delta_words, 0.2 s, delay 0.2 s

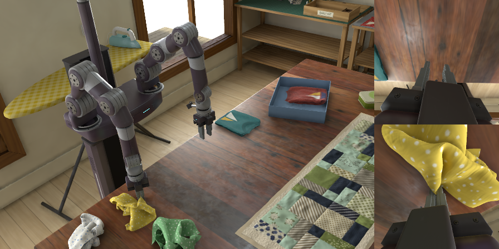R -313 1201 1205, 1 100 0, -97 1 -24, 6. L -1 1045 1441, 0 100 -1, -80 0 -60, 32. Base. Camera 1214, -5 56 83, 100 9 0

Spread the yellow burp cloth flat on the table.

R down 2 tipaway 0 close 6 L right 0 B500500500
